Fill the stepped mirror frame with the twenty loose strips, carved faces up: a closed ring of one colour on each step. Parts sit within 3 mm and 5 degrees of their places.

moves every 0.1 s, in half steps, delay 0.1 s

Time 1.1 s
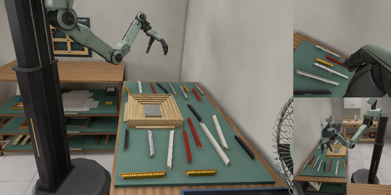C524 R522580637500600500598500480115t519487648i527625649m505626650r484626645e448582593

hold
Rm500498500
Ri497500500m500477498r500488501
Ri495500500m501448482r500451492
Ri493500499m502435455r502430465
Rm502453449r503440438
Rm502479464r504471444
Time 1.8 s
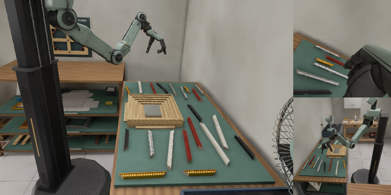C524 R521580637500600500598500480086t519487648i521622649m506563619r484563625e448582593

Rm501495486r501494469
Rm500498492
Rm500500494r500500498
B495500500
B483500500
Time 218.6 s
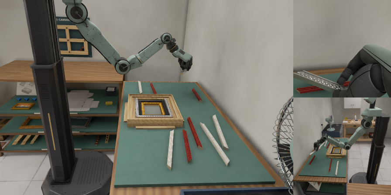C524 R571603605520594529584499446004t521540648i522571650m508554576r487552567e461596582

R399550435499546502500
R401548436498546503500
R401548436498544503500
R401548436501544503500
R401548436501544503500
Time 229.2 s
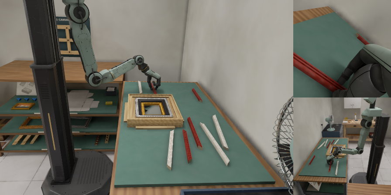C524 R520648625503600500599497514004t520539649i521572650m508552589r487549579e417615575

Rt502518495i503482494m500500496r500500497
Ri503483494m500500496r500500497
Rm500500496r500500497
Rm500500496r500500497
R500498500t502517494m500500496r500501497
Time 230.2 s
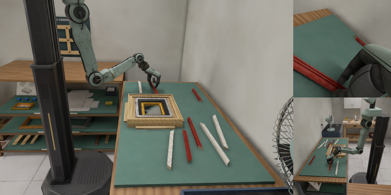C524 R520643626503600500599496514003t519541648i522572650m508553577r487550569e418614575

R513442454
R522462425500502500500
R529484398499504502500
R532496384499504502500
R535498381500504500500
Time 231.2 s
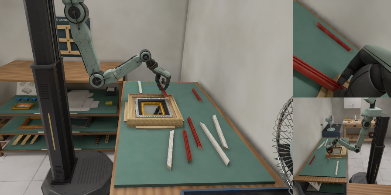C524 R534630576503600501600497508003t519541648i522572650m508554576r487552567e427613566

R535498381498504499500t503517495
R532498384498504499500
R531498390498504499500
R524504414498504499500
R516510442
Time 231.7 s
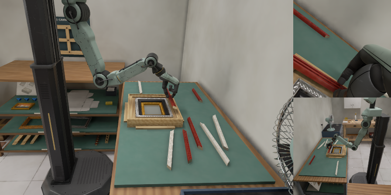C524 R543630544503600500600497505003t519541648i522572650m508554576r487552567e436610557

R508512472
R502510492
R500506500
hold
hold
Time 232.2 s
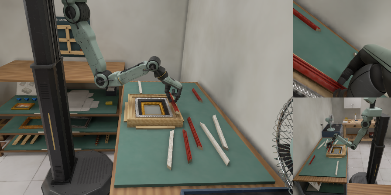C524 R546632535503600500600497504003t519541648i522572650m508554576r487552567e438609554

hold
R497510501502502489500
R496518502503502479500
R495520501501502482500
R496518500501502491500
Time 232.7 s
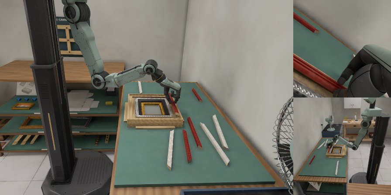C524 R545635536513599501599487502003t519541648i522572650m508554576r487552567e431611556

R494516499
R492514498
R494508499
R495504501t504517494
R495504501
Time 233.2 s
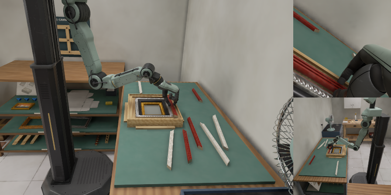C524 R544638535515599501599485502003t519541648i522572650m508554576r487552567e429612556

R495504501
R497504501500500504500
R497502501499500509500
R501502503500500512500
R502502504500500512500
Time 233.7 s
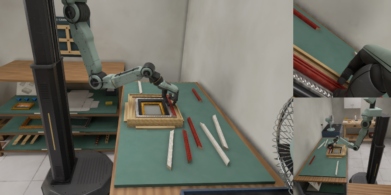C524 R543638536511599501599489502003t520541648i522572650m508554576r487552567e429612556

R503502499499500509500
R502500497499500506500
R503500495
hold
R503500499
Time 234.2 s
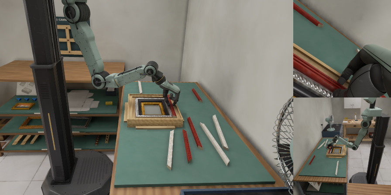C524 R544639535504600500600496502003t520541648i522572650m508554576r487552567e434611555

hold
R501500503
hold
hold
hold
Rt502509498i501491498
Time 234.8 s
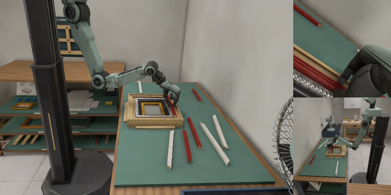C524 R544639535505600500600495502003t520541648i522572650m508554576r487552567e434611555

Rt499500500i500499500
Rt500499500i500501500
hold
Rt501499500i500500499
Ri500501500
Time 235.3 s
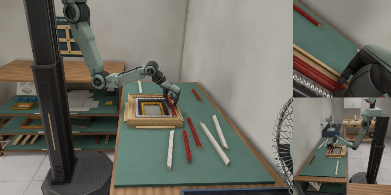C524 R544638536505600500600495502006t519539648i522574651m508554576r487552567e434611555

Rt501495500i500504500
Rt500494500i499504500
Rt500494500
Rt500496500
hold
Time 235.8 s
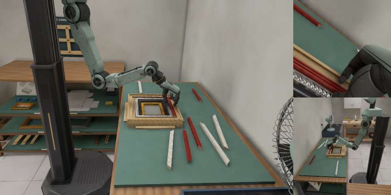C524 R544638536505600500600495502013t520533648i521577650m508554576r487552567e434611555

R500498500
R500492500i500502500
R500486500t500502500
R500484500m500501504r500498505
R500486500m500498509r500498506
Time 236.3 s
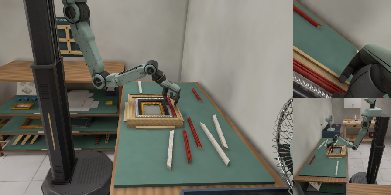C524 R544636536505600500600495502014t520533648i521579650m508554576r487552567e434610555

R500490500m500498509r500499506
Rt499500500m500499505r500499507
Rm500500503r500499506
Rm499500503r500499505
hold
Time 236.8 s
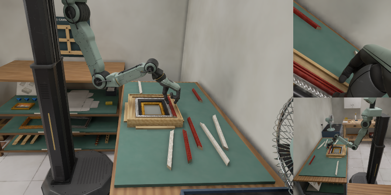C524 R544635535505600500600495502012t519534648i521579650m508552586r487549578e435610555

R503498502m500500503
R508492510t500499501m500500502
R520486526502500501500i499499500
R537484548
R553488567502498501500
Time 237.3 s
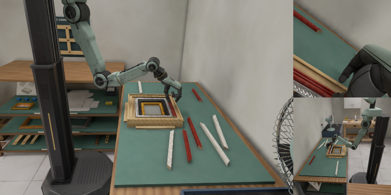C524 R547633540504600501600496502013t519533649i521579650m508552589r487549579e437609555

R564496583503498499500
R570498589503500499500
R571498592503500499500
R571498592504498500500
R572500590
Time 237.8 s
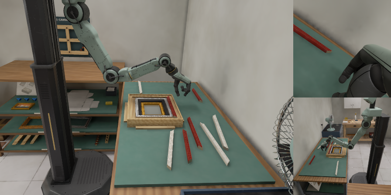C524 R565632563503600503600497503013t519533649i520579650m508552589r487549579e450604561

R572500590504500498500
R571498592504500498500
R571498592
R571498592503500499500
R567498587505498499500
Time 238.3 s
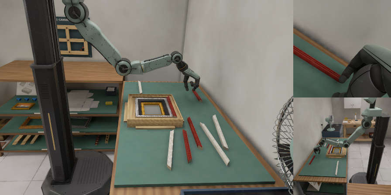C524 R584632588502600506600498503013t519533649i520579650m508552589r487549579e467593571

R561498577
R553500567
R542498554503500499500
R532498540
R518500520
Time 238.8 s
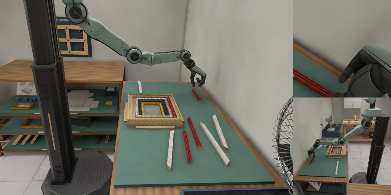C524 R599631607501600508600498505013t519533649i520579650m508552589r487549579e483575580

hold
hold
R500498500501500498500
R500504500
R500516500e498518499
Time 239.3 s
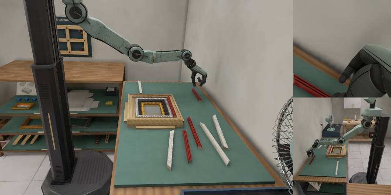C524 R600631609502600509600497504013t519533649i520579650m508552589r487549579e485572582

R500526500e498528499
R500522500e500526500
hold
hold
hold
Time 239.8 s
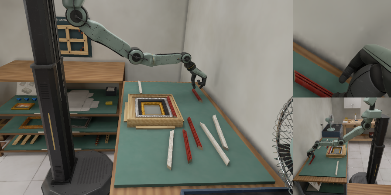C524 R600636609502600509600497504013t519533649i520579650m508552589r487549579e485576582

hold
hold
R500514496
R500528493
R499534490
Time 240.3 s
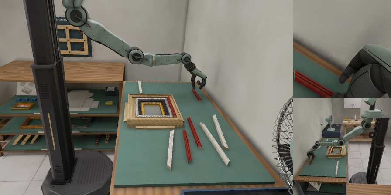C524 R600638609502600509600497504013t519533649i520579650m508552589r487549579e485576582

R500534488
R501534491
R501530494
R500524496
R499514497
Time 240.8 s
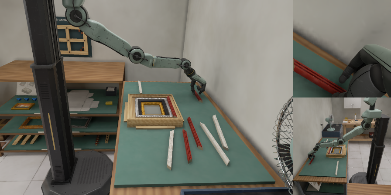C524 R600647606502600509600498504013t519533649i520579650m508552589r487549579e486574581

R500506500
hold
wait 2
Rt500503500i500498500
Rt500506500i501495500
Rt500506500
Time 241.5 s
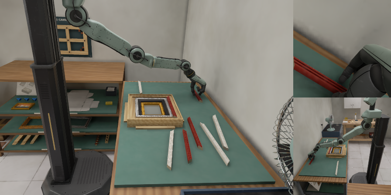C524 R600648606502600509600497504012t519534649i520578650m508552589r487549579e486574581

Rt500506500i501495500
Rt500506500i500495500
Rt500504499i500497499
Rt501510497i501491497m500500498r500500498
Rt502516494i503484494m500500496r500500496
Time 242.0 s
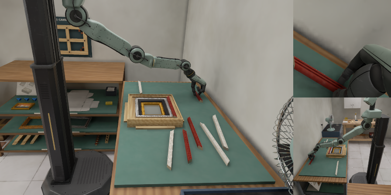C524 R600648606502600509600497504004t519540649i521574650m508552589r487549579e486574581

Rt502518494i503483494
Rt502518494i503482494m500500496r500500497
Rm500500496r500500497
Rm500500496r500500497
Rm500500496r500500497
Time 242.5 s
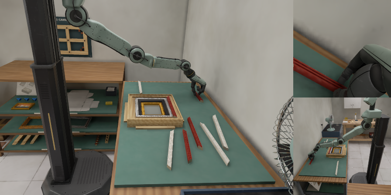C524 R600648606502600509600497504002t519541649i522572650m508553583r487549574e486574581

R500498500m500500496r500501497
R500490500
R498478499m500500497r500501497
R498454499
R498436496500502500500m500501498r500501498
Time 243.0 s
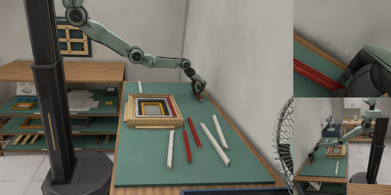C524 R600645606502600509600497504002t519541649i522572650m508553578r487550569e486575580

R487436483500508500500
R475446468500512500500m500501499r499501499
R461464453500520500500
R449482437499528502500
R439496423499532502500
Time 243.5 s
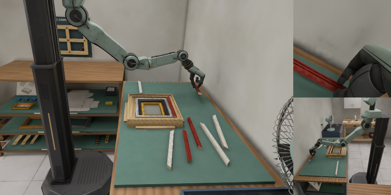C524 R594631598505600509600496492003t519541649i522572650m508554576r486551568e478585578

R433500410499538502500
R424502401501542503500
R421500399501542503500
R421500399499542502500
R423502400499544502500
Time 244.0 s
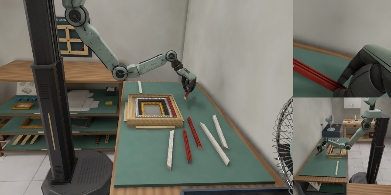C524 R574630572507599507590496456003t519541649i522572650m508554576r486551568e461601571

R421502399499544502500
R421502399499544502500
R421502399498542503500
R421500399498542503500
R423500400499544502500
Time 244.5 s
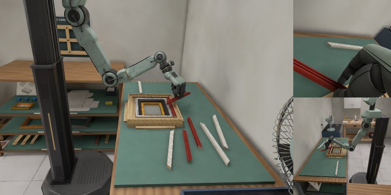C524 R553630545510599504565497424003t519541649i522572650m508554576r486551568e447610565

R423502400499544502500
R422502397499544502500
R422500397499544502500
R423500400499542502500
R425500403498542503500
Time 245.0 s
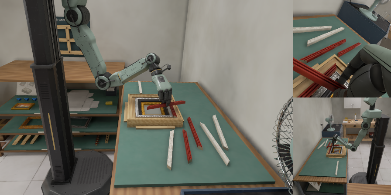C524 R531629517511599500529497404003t519541649i522572650m508554576r486551568e438614560

R432502412498538503500
R448508431499530502500
R467514454499520502500
R484514476499510502500
R495512492
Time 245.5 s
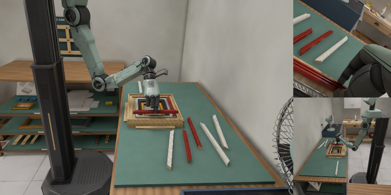C524 R517631498509600498503497400003t519541649i522572650m508554576r486551568e434615555

hold
R500502500
hold
hold
R502508501488502500500
R501516503479502499500
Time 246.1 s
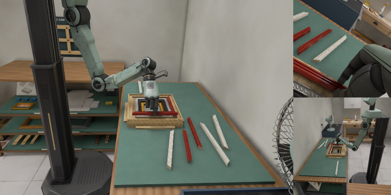C524 R517633498509599496502496400003t519541649i522572650m508554576r486551568e433615555

R501520503484500500500t503518494
R499518502491500499500
R500516504
R500514507
R499508506
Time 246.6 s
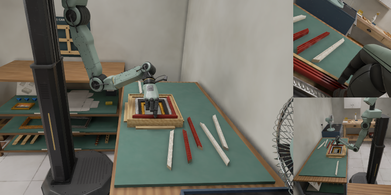C524 R517638498509599486501485401003t519541649i522572650m508554576r486551568e429616558

R500504504
R500504504
R499504506
R500504504504500500500
R501504503509500501500
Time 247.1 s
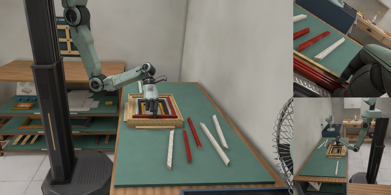C524 R517638499510599486501486401002t520542648i522573650m508554576r486551568e429617559

R503504499513500501500
R502502497513500501500
R499502497509500501500
R498500499504500500500
R497500498
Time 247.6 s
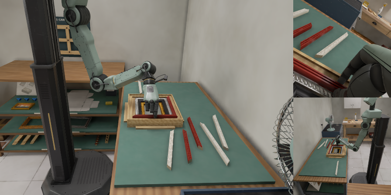C524 R517639499509599495501495400002t519542648i522573650m508554576r486551568e431616557

R497500498
R499500497
R501500498
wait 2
Rt502509497i501491497
Rt501500500i500499500
Rt500499500i500501500
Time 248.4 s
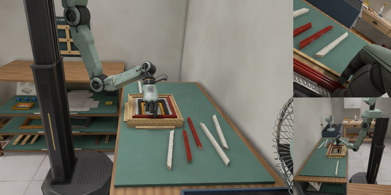C524 R516639499509599496501496400003t519542648i522573650m508554576r486551568e431616556

hold
Rt500499500i500501500
Rt500499500
Rt500496500i499504500
Rt500495500i499504499
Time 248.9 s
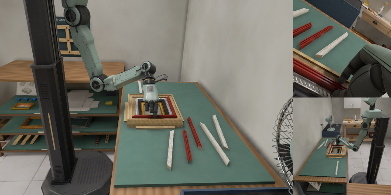C524 R516639499509599496501496400006t519540649i521575651m508554576r486551568e431616556

Rt500495500
Ri500501500
hold
R501498498
R501492498t500501500
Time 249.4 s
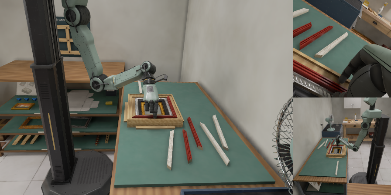C524 R516638499509599496501495400012t519535648i521578650m508554576r486551568e431616556

R500486500
R500486500t500501500m500500502r500499504
R500488500m500500505r500499506
R500490500t500499500m500499505r501499506
Rm500499509r501499506
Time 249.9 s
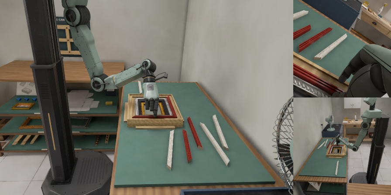C524 R517635499509599496501495400011t519535648i521578650m508554579r486550572e432615556

Rm500500505r500499506
Rm500501505r500499505
Rm500500503r500499503
R501496498500498500500m500500503
R506490494500494500500
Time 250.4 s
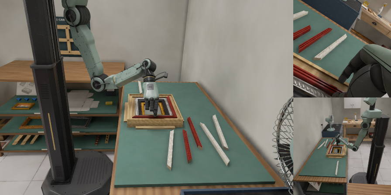C524 R517635499509599496501496400012t519535648i521578650m508553587r487549580e432615556

R516486482501484503500m500500502
R529484464501468503500
R540488449501454503500
R548494440499444502500
R554494434499438502500
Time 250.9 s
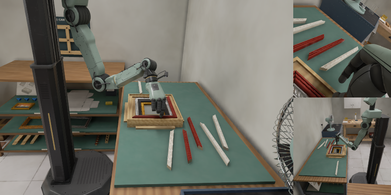C524 R524632490507600499530497405012t519535648i521578650m508553590r487548580e436614552

R555496433499438502500
R555496433497438501500
R555496433497438501500
R554496434497438501500
R551496435497440498500
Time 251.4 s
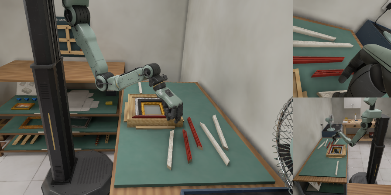C524 R539631472504600501578498438012t519535648i521578650m508553590r487548580e444606536

R547496442497446498500
R539498451498454499500
R536498456498460499500
R533506461498464499500
R529518468498468499500
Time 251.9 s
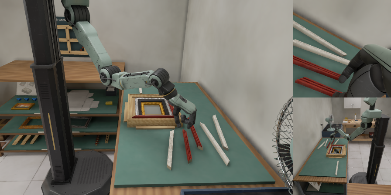C524 R551630458503600500598497479012t519535648i521578650m508553590r487548580e455591518

R521528477498476499500
R510526487498488499500
R502518497498496499500
hold
hold
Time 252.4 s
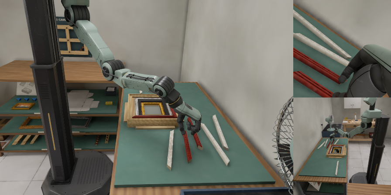C524 R554636453503600500600497494012t519535648i521578650m508553590r487548580e460581510

R500500500
hold
R501506498
R500516496
R498526492
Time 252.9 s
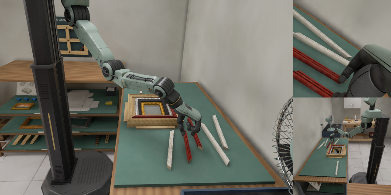C524 R555637453503600500600497494012t519535648i521578650m508553590r487548580e460581510

R498532487
R499534486501500498500
R501532491
R500528496
R501520498
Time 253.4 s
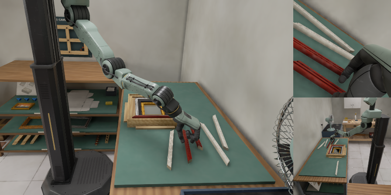C524 R554646450503600500600497494012t519535648i521578650m508553590r487548580e461577507

R500512500
hold
hold
hold
Rt500502500i500497500
Rt500504500i500495500
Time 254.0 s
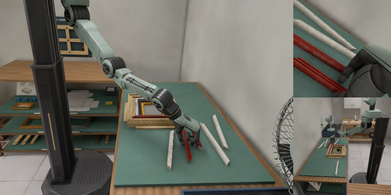C524 R554648450504600500600496494012t519535648i521578650m508553590r487548580e462576506

Rt500504500i500495500
Rt500504500i500495500
Rt500504500i500495500
Rt500501499i500498499
Rt501507498i502492497m500500498r500500498
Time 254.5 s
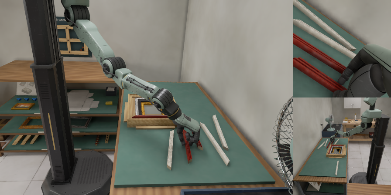C524 R554648450504600500600496494005t519539649i521573651m508553590r487548580e462576506

Rt501514496i502486495m500499496r500500496
Rt502517495i503484495
Rt502517495m500500496r500500496
Rt502517495i503484495m500500496r500500497
Ri502484494m500500496r500500497
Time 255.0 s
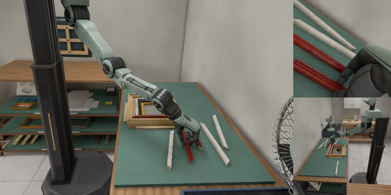C524 R554648450504600500600496494003t519540648i522571650m508552585r487548575e462576506

Rm500500496r500501497
R500498500
R500490500m500500496r500501497e501486498
R500476500e501472498
R500462500m500500497r500501497e500462500
